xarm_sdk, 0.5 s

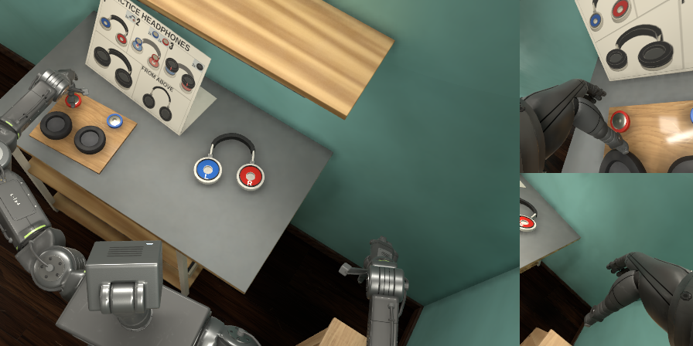R 401 -414 1188, 0 0 -100, 100 0 0, 81, tips 13 -10 103, 18 89 104, 3 90 105, -11 90 102, -24 88 86. L 580 564 957, 0 -1 -100, -86 -51 1, 81, tips 13 10 103, 18 -89 104, 3 -90 105, -11 -90 102, -24 -88 86. Base. Camera -41 -186 2341, 42 8 -91, 41 -90 11
right.set_servo_cartesian([401.5, -413.6, 1188.2, -179.9, -0.1, 90.0])
right.set_gripper_position(850)
right.move_thumb(12.5, -10.3, 103.3)
right.move_index(17.8, 89.0, 104.3)
right.move_middle(3.3, 89.6, 105.3)
right.move_ring(-10.6, 89.9, 102.2)
right.move_little(-23.7, 87.8, 85.8)
left.set_servo_cartesian([579.8, 563.8, 957.0, 179.7, -0.3, -59.4])
left.set_gripper_position(850)
left.move_thumb(12.7, 10.3, 103.3)
left.move_index(17.7, -89.1, 104.2)
left.move_middle(3.3, -89.6, 105.2)
left.move_ring(-10.5, -90.1, 102.1)
left.move_little(-23.6, -87.9, 85.7)
base.move(0.0, 0.0, 0.0)

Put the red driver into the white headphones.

right.set_servo_cartesian([401.4, -413.8, 1188.1, -179.9, -0.1, 90.0])
left.set_servo_cartesian([582.4, 586.7, 943.8, 180.1, -0.2, -58.4])
